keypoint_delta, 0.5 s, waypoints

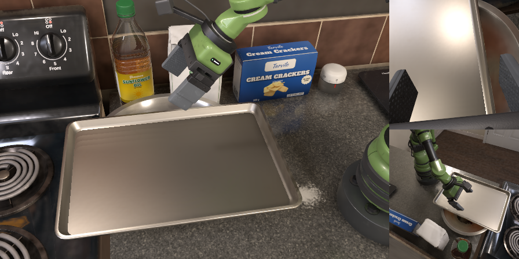R -31 409 562, -64 76 -13, -16 3 99, 94. Camera 621, 0 68 73, 100 0 0

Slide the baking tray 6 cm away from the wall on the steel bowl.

R506490499499498499500499499
